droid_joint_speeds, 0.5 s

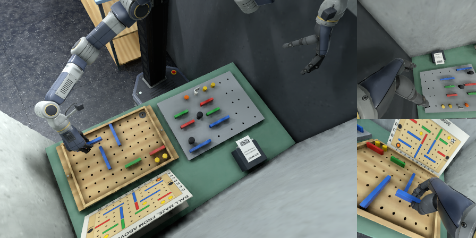R joints 95 60 -57 45 82 -72 -52, 331 -680 85, 3 17 -98, 99 -16 0, 9, tips 16 35 124, 24 59 125, 7 59 125, -10 43 56, -22 42 51. L joints -16 107 45 26 -43 -105 14, 648 95 464, -30 -29 -91, -93 -13 34, 96, tips 15 12 123, 21 -106 124, 4 -106 125, -13 -107 122, -28 -104 102. Torso joints 620. Base. Camera 736 -574 1035, -25 29 -92, 62 78 8

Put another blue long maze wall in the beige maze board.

[-0.04, 0.00, 0.03, -0.13, 0.02, 0.02, -0.10, 1.00, 0.002, 0.001, 0.001, 0.000, 0.000, 0.000, -0.002, -0.002, 0.000, 0.000, 0.000, 0.000, 0.000, 0.000, 0.000, 0.00, 0.00, 0.00, 0.00, 0.00, 0.00, 0.00, 0.00, 0.000, 0.000, 0.000, 0.000, 0.000, 0.000, 0.000, 0.000, 0.000, 0.000, 0.000, 0.000, 0.000, 0.000, 0.000, 0.000, 0.000, 0.000, 0.000]
